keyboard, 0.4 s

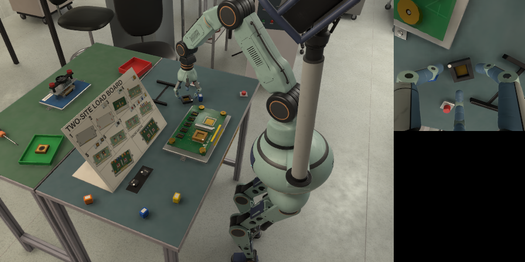R -40 939 1271, 0 100 0, -88 0 47, 70, tips 0 -43 146, 37 22 146, -38 22 146. Base. Camera 987, 0 68 73, 100 -1 0

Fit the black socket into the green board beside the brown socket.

> f23 s1 q1 x9 thumb 0 5 0 index -4 -3 0 middle 4 -2 0
